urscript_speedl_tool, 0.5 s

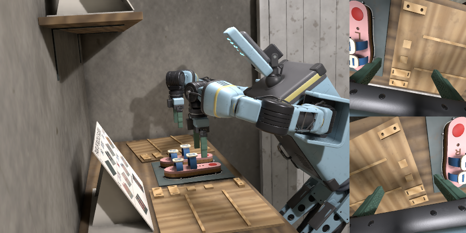R -9 398 1863, 0 100 0, 16 0 -99, 110. L 66 399 1390, 0 100 0, 15 0 -99, 110. Base. Camera 559, -1 19 98, 100 6 0

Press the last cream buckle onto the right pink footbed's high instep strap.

halt
